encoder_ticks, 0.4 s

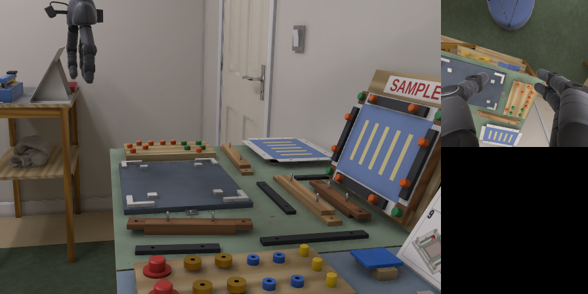R joints 128 -8 -97 107 -65 33 94, 467 305 245, -1 0 -100, -43 90 0, 95, tips 0 -65 177, 15 53 178, -15 53 178. Torso joints 624. Base. Camera 780 -876 339, 3 97 -23, 100 -2 3
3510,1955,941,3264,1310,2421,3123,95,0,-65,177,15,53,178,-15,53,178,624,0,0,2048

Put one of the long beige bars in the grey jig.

3500,1989,849,3228,1339,2412,2877,63,0,-49,177,15,34,178,-15,34,178,624,0,0,2048
